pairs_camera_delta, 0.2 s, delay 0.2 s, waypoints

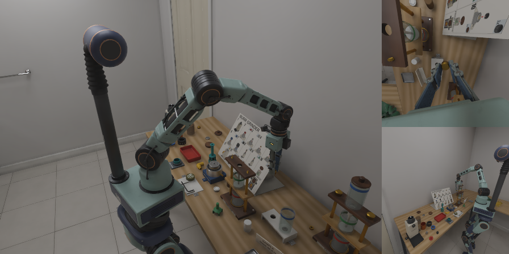R 368 184 1144, 5 88 47, 72 -36 59, 24. Base. Camera 1737, -5 -88 -47

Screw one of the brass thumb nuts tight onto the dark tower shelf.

position x=-38 y=-21 z=-22 rotation rx=-0.8 ry=-13.5 rz=-6.5 grip=-10 | base forward=+0 left=+0 turn_left=+0.0
